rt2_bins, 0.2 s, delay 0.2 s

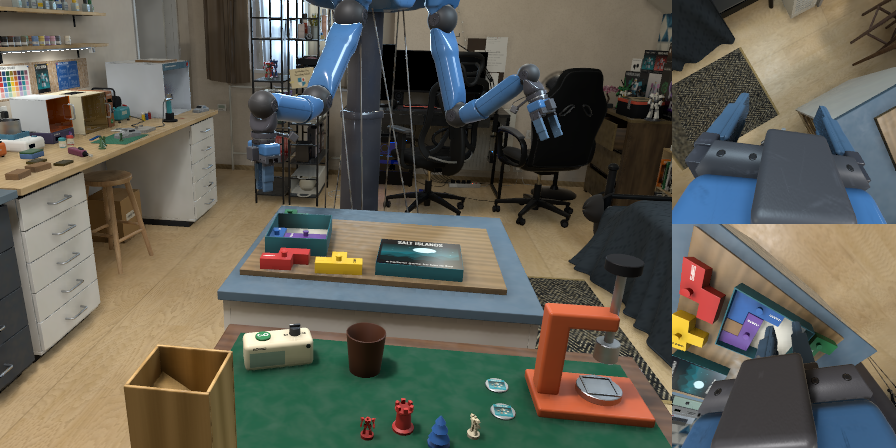R 382 -710 178, 0 0 -100, -100 -8 0, 24. L 566 302 266, 49 9 -87, 18 -98 0, 94. Base. Camera 1734 -1397 592, -78 54 -33, 56 83 2

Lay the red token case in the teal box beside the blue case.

0 128 128 128 128 128 128 191 128 128 128 128 128 128 0 112 102 124
